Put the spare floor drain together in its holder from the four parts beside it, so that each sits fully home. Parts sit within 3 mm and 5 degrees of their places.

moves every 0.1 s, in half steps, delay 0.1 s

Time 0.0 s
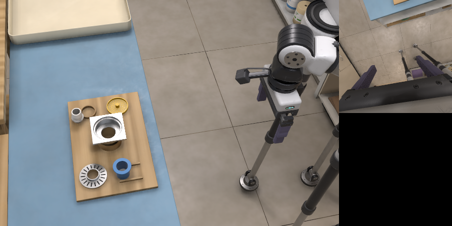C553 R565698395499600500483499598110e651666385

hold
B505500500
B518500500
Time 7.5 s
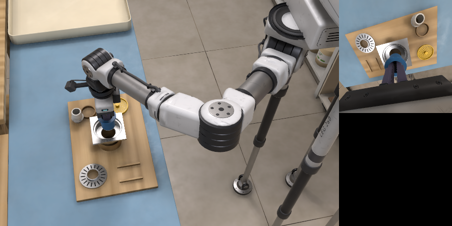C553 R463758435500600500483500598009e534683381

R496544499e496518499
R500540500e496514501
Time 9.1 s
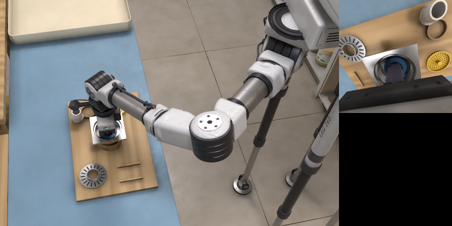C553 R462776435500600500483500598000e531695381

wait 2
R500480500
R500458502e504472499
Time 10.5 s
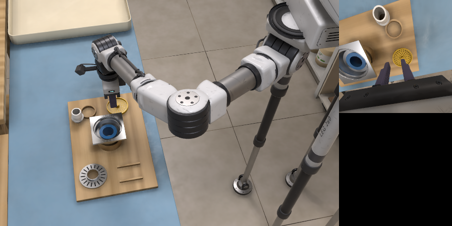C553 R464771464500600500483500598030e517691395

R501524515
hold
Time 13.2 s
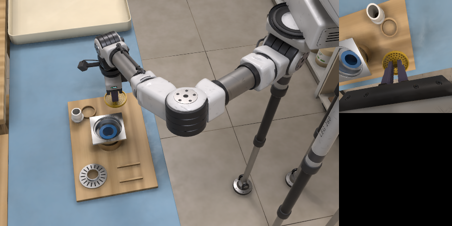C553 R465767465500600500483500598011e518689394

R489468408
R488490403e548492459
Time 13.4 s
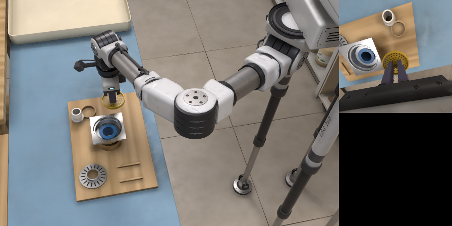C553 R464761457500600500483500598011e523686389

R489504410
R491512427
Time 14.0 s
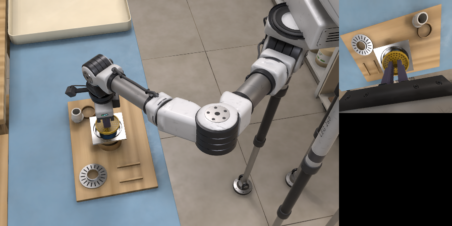C553 R462761435500600500483500598011e533687381

hold
hold
R498514500
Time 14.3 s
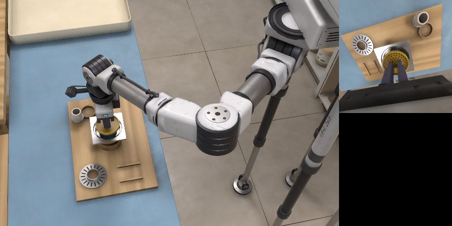C553 R462761435500600500483500598011e533687381

R498528500
R498534500e496514501
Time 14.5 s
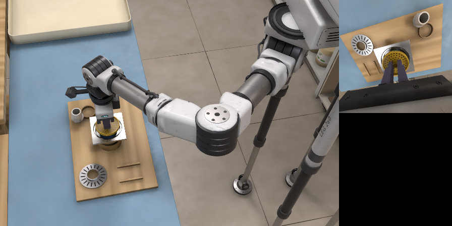C553 R462763435500600500483500598011e532687381

R498530500e493508505
R500526500
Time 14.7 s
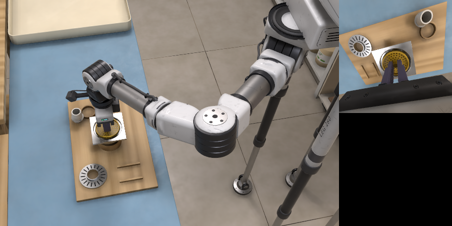C553 R462767435500600500483500598011e532689381

R500522502
hold
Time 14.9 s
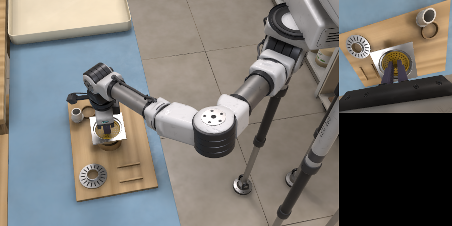C553 R462769435500600500483500598011e531690381

R500504500
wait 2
R500504500500500500513
hold
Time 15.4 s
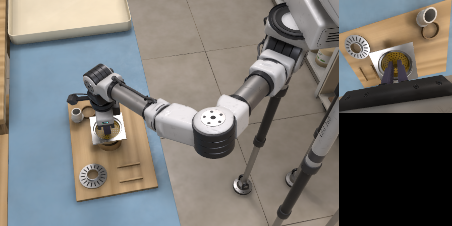C553 R462770435500600500483500598011e531691381

hold
hold
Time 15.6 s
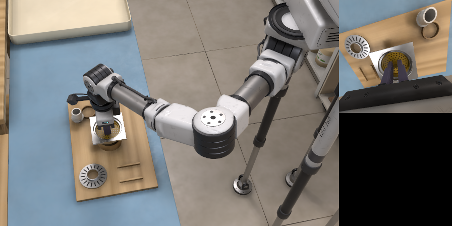C553 R462770435500600500483500598020e531691381

hold
hold
R500484498
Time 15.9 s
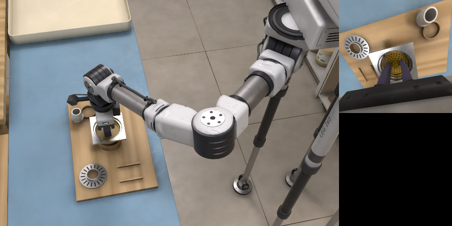C553 R462770435500600500483500598024e531691381

R498468491
R489462467
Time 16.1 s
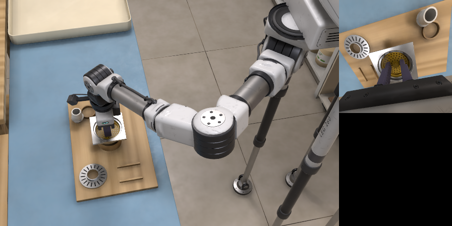C553 R462769435500600500483500598024e532691381

R478468440500500500533
R470480420e519492488
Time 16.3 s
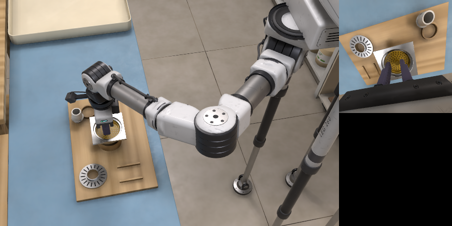C553 R460764430500600500483500598024e534689380

R468492413e514496491
R468508411e510508492
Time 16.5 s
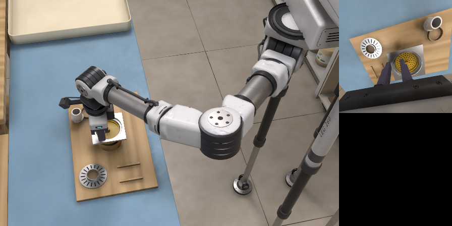C553 R458763424500600500483500598030e535688379

R470526414e508518493
R474546429
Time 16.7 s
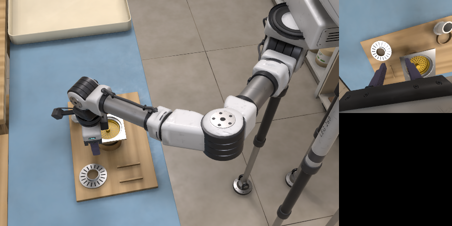C553 R455763415500600500483500598057e536689378

R480560449
R487558473
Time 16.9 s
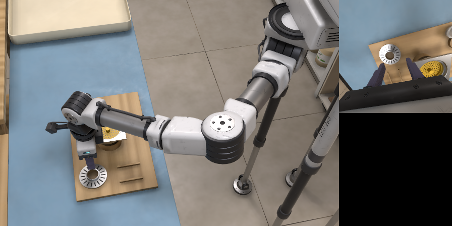C553 R452767407500600500483500598057e536692378

R494546489
R498524498
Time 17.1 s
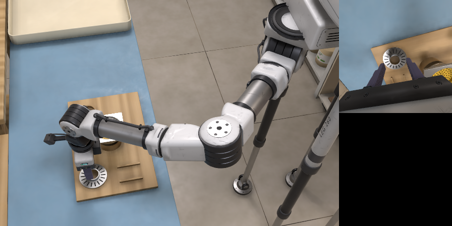C553 R451774403500600500483500598057e535696378

hold
hold
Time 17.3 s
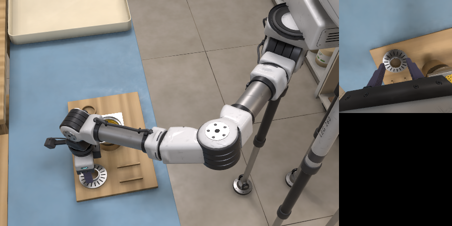C553 R451777403500600500483500599057e535698378

hold
hold
R508506500
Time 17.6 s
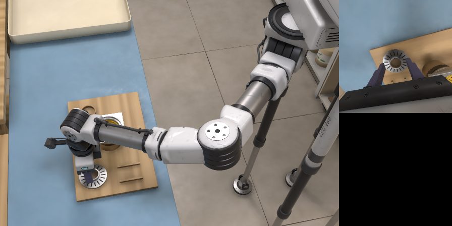C553 R451777403500600500483500598057e535698378

R514512501
R510520500
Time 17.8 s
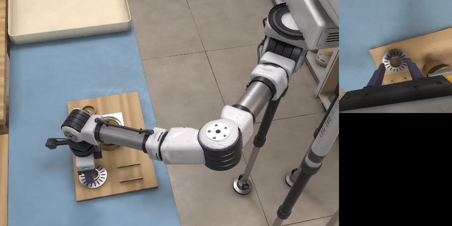C553 R452778403500600500483500598057e535698378

R503522503
R500522502e498504502
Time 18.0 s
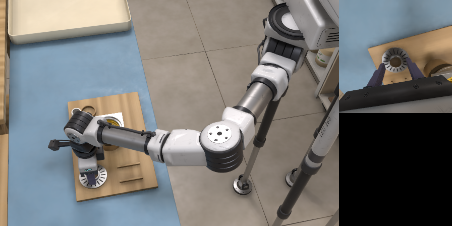C553 R453780403500600500483500598057e536699377

R500518500
hold
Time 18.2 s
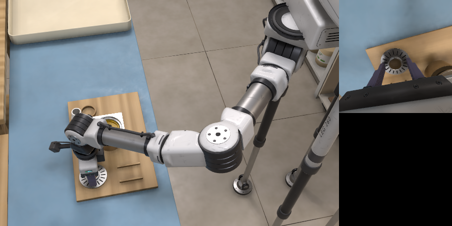C553 R453782403500600500483500598057e536700377

R500504500
hold
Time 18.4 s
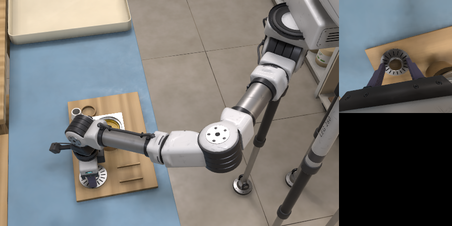C553 R453783403500600500483500598057e536700378

R500500500500500500460
R500500500500500500460
R500500500500500500460
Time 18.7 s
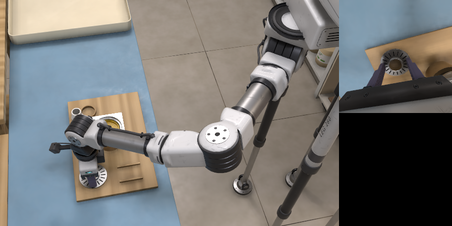C553 R453783403500600500483500598055e536700378

R500500500500500500460
R500500500500500500460
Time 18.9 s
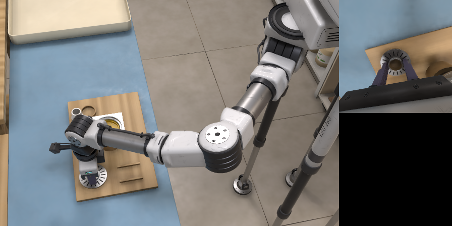C553 R453783403500600500483500598038e536700378

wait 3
R500480500
R502458502
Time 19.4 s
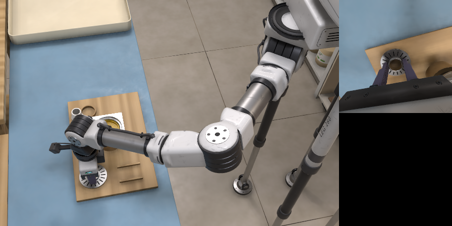C553 R453783403500600500483500598038e536700378

R503430505
R503414513e509450498
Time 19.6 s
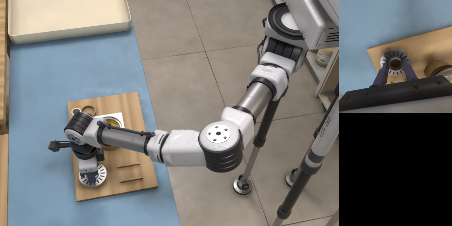C553 R453779403500600500483500598038e536698377

R508406528
R516416550
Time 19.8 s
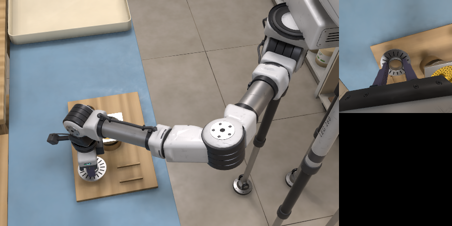C553 R453770404500600500483500598038e537694377

R525444573
R528474590e490478510
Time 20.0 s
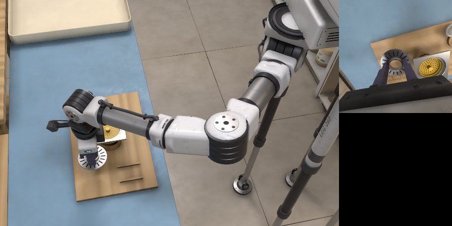C553 R454761409500600500483500598038e538688377

R528500596500500500500e483488513
R527514592e478494516
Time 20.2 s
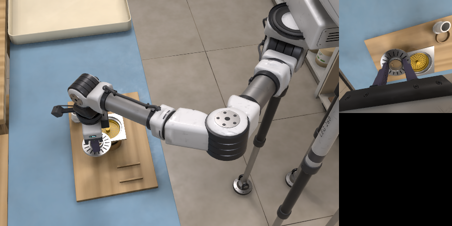C553 R457758418500600500483500598038e537686378

R523516573
R516510550
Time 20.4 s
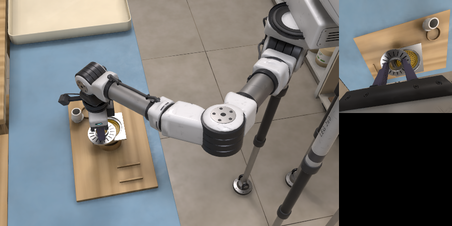C553 R460759428499600499482500598038e535685380

R508504528
hold
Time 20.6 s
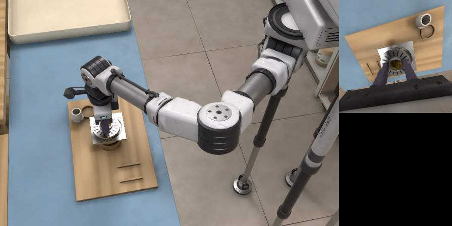C553 R462761434500600499482500598038e533686381

hold
hold
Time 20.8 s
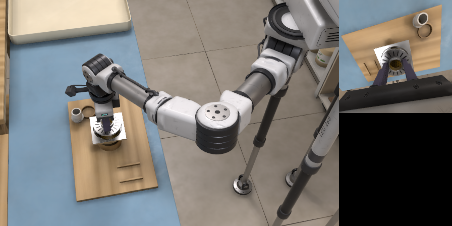C553 R462761435500600500483500598038e532686381

R500508498
R500518498
R498520500
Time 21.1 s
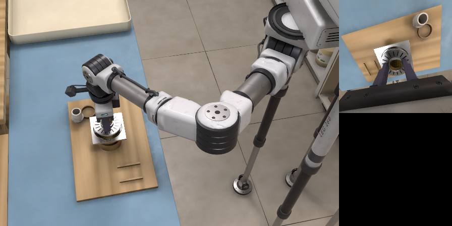C553 R462761435500600500483500598038e532686381

R498516500
R500512500
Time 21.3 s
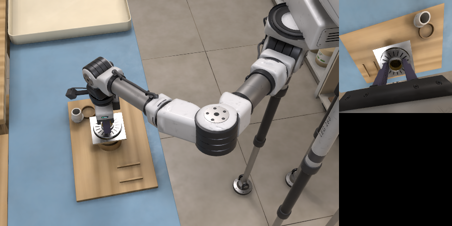C553 R462764435500600500482500598038e532688381

R502510500
R500506500
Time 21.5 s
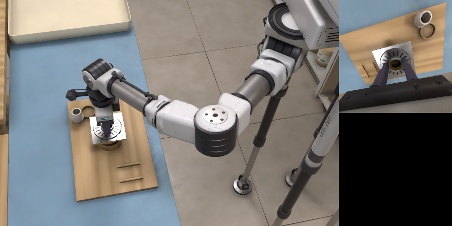C553 R462765435500600500482500598038e532689381

R500502500
hold
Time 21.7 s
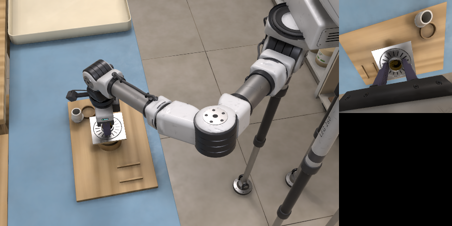C553 R462766435500600500482500598038e532689381

hold
R500504500500500500512
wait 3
R500502500
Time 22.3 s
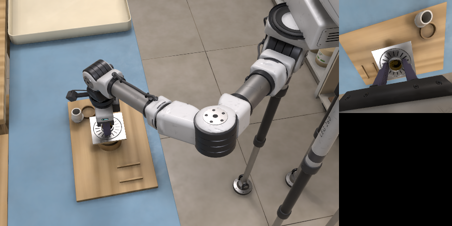C553 R462766435500600500482500598050e532689381

hold
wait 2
R498480502e502484500
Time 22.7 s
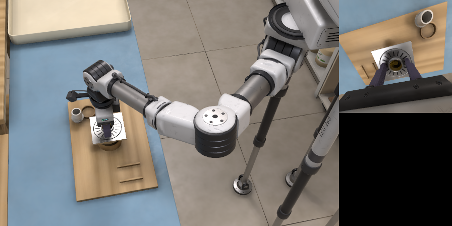C553 R462766435500600500483500598050e532689381

R492464507e497478505
R468462524e472482525
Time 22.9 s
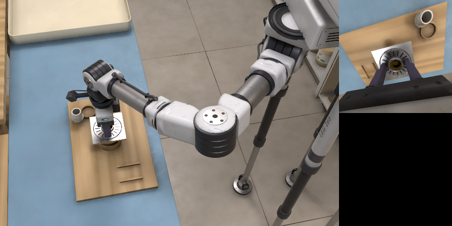C553 R462765435500600500482500598050e532688381

R441478545e443500547
R420500558e427514562
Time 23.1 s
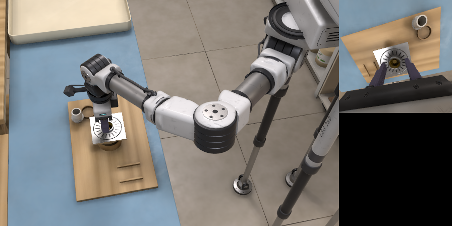C553 R459761437500600500482500598050e530686383

R417520562e426522570
R422536559e429528575
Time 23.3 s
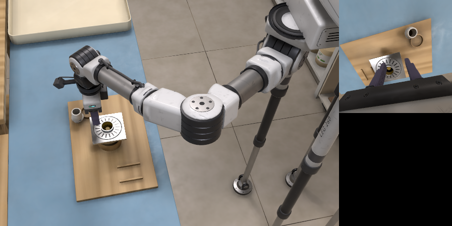C553 R451760443500600500482500598050e522687389

R427542554
R444542541
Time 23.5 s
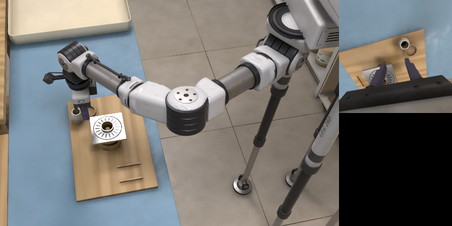C553 R443763449500600500483500598050e515690397

R461532528
R481518514
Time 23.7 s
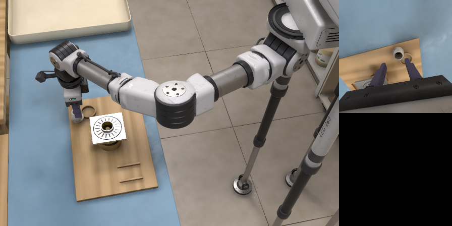C553 R436769454500600500483500598050e509695405

R493506505
hold
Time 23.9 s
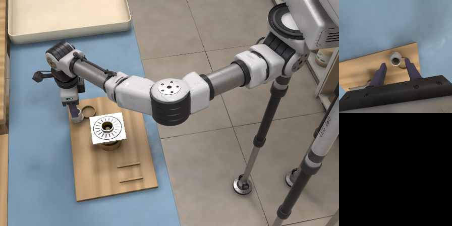C553 R434770455500600500483500598050e508696406

hold
R500516498
